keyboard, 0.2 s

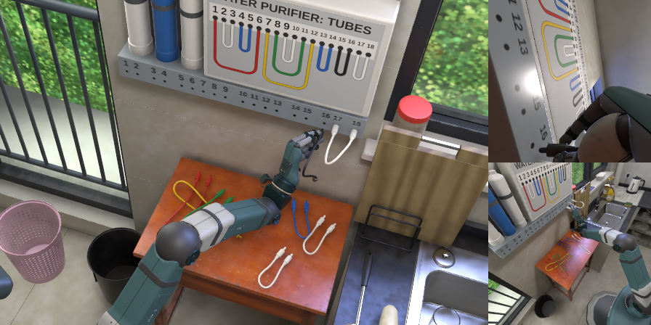R 245 1221 1084, 78 -14 62, -21 -98 5, 3, tips 12 33 124, 16 57 126, 7 45 63. Base. Camera 1649, 3 78 63, 100 -4 0

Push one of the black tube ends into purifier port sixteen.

> w1 i1 l1 x3
